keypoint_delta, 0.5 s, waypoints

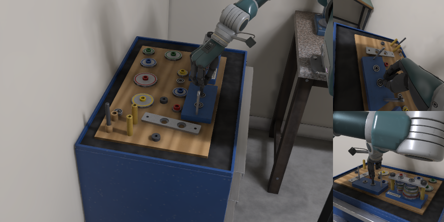R 143 748 1089, -4 100 0, -83 -3 -56, 4, tips 16 37 125, 24 54 125, 7 58 126, -10 42 59, -22 40 54. Base. Camera 831, 2 62 78, 100 -3 0

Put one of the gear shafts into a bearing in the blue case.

R503501500494501498501501503t501507498i499499500m500495498r500500500l500500500 B499499500
